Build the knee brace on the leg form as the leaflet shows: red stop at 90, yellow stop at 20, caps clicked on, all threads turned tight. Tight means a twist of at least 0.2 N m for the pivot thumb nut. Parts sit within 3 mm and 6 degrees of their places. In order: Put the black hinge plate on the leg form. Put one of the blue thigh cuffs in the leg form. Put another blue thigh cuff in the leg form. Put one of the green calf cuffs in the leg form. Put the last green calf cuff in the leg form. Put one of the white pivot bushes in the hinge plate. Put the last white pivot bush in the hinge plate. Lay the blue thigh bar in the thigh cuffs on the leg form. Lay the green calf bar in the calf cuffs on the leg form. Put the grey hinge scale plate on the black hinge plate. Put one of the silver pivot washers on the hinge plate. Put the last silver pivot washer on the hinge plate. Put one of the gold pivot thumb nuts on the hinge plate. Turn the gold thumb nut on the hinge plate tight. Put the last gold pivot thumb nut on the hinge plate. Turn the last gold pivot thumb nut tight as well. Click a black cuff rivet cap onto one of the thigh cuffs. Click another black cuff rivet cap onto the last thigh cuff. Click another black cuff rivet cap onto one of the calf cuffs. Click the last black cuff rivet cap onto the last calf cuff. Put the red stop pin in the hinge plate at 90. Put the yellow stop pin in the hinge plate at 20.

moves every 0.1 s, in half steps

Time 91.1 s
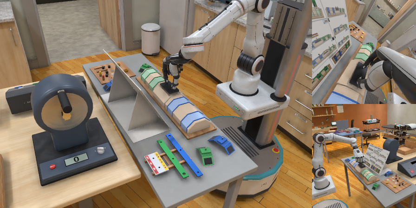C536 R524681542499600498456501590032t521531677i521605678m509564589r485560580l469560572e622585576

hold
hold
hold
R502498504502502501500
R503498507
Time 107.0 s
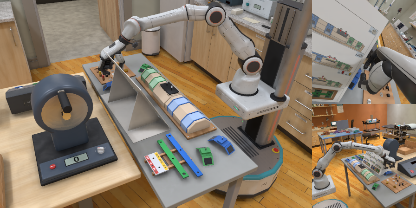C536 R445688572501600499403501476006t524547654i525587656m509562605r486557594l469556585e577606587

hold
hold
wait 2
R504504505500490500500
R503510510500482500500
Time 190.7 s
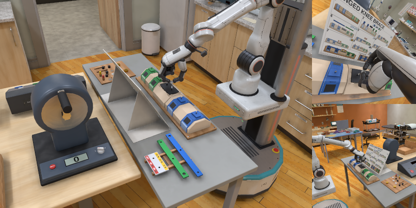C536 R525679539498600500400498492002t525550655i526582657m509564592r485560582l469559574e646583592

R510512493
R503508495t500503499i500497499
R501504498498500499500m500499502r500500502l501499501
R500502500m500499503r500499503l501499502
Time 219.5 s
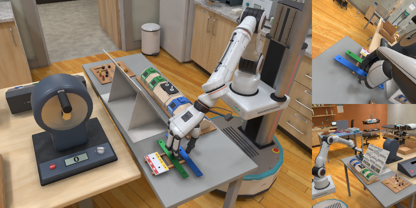C536 R534702442500600500411500455024t522544677i534589678m509588678r486557594l469555585e611599544

Rt499505500i500495500m500495500
Rt499500500i500498500m500501500
Rt500506498i499498499m500497499r500500499l501500499
Rt501512496i499496498m500495497r500500496l501501496
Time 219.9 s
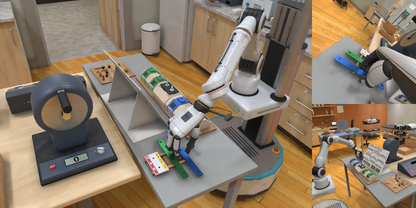C536 R534702442501600500411501455022t521544677i534587678m509587678r486557594l469555585e611599544

Rt502516495i499494498m500492497
R500496503i499493498r500500496l501501496
R500490503t501514496r500500496l501501496
R500484503r500500496
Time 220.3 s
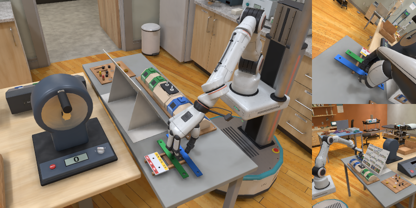C536 R534702442501600500411501455019t522546676i534587678m509587678r486557589l470557580e611599544

R500478503r500501496l500501497
R500478503r500501496l500501497
R502484501
Rr500501496l500501497
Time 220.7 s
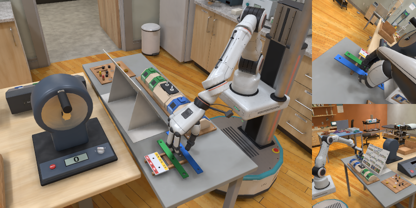C536 R534698442501600500411501455019t522546676i534587678m509587678r486558584l469558575e611598545

hold
hold
Rr499502498l500501499
hold
hold
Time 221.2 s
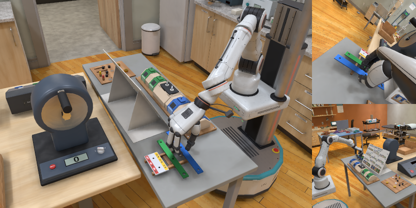C536 R534698442501600500411501455019t522546676i534587678m509587678r486560580l469560573e611598545

R500474503
R500452507
R501434523
R504432542
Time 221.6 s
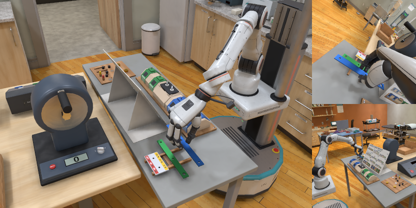C536 R534688445501600500411501455019t522546676i534587678m509587678r485560580l469560572e613595549

R505436568
R506446591
R507458603500500500500
R506468608
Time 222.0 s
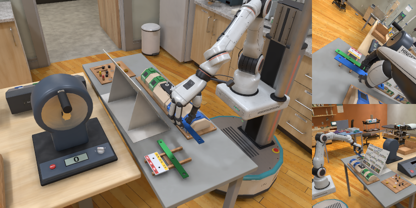C536 R536678461500600499411500455019t522546676i534587678m509587678r485560580l469560572e620588564

R506476608502498501500
R506480608
R506484605
R506490598
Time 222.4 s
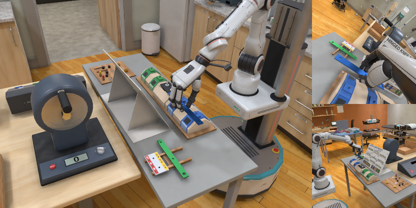C536 R537674487499600499411498454019t522546676i534587678m509587678r485560580l469560572e631583580

R506496588503500500500
R505498580502500501500
R505500572
R505502562
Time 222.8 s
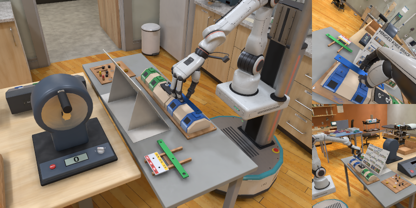C536 R538674503498600498412498454019t522546676i534587678m509587678r485560580l469560572e640583590

R503504554
R502506546
R501508533
R501510523
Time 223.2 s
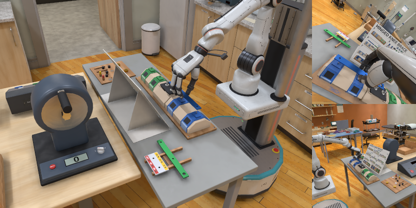C536 R539675512499600499411498454019t522546676i534587678m509587678r485560580l469560572e645583594

R501510513
R501508506
R500504503
hold
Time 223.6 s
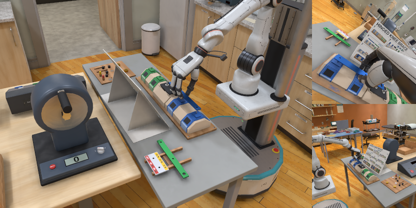C536 R539677513499600499411499454019t522546676i534587678m509587678r485560580l469560572e645583594

hold
hold
hold
hold
hold
hold
R500500500
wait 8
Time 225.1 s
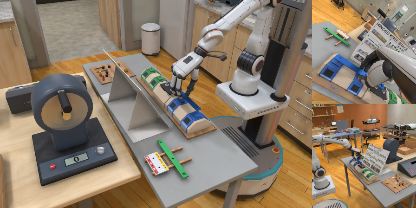C536 R539677512499600499411499454019t522546676i534587678m509587678r485560580l469560572e645583593

R499502502
R500506503m499492496r500501499
R502510501
R502510501499500502500
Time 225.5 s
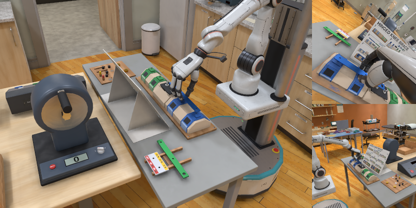C536 R539679512498600499411498454019t522546676i534587678m509586677r486561579l469560572e644583593

R502510501
R502508501
R499510502
R499510502
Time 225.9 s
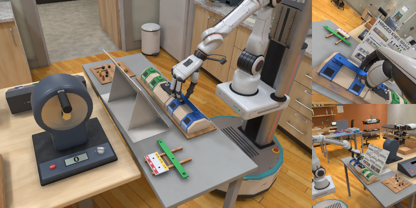C536 R539681513498600499411498454019t522546676i534587678m509586677r486561579l469560572e644583593

R502510501
R502510501
R499508502
R499506502
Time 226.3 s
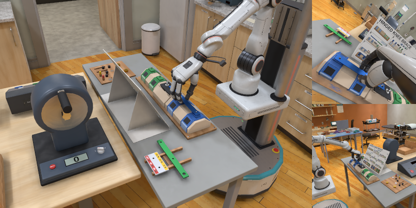C536 R539684512498600499411498454019t522546676i534587678m509586677r486561579l469560572e643583592

R502506501
R502506501
hold
R499504502
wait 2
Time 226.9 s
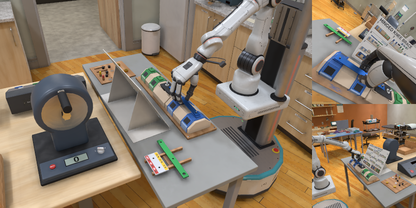C536 R539685512498600499411498454019t522546676i534586678m509586677r486561579l469560572e643583592

hold
hold
hold
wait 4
R500500503
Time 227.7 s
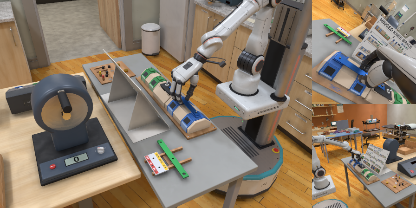C536 R539685512498600499411498454019t522546676i534586678m509586677r486561579l469560572e643583592

R500492503m500493498
R502472501
R500452500
R500462500
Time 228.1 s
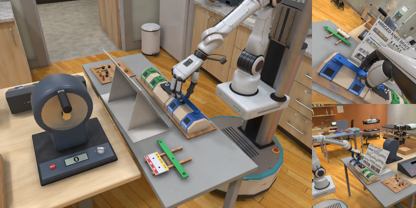C536 R539679512498600499411497454019t522546676i534587678m509586678r486561579l469560572e645583593

R500488503
hold
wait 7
R500500500
R500504500
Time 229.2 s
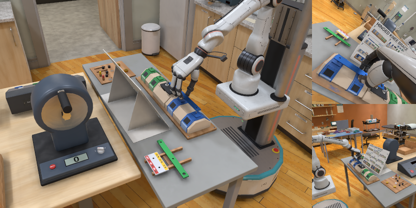C536 R539678513498600499411498454019t522546676i534587678m509586678r486561579l469560572e645583594

R500508500
R499510502
R499510502
R500512503
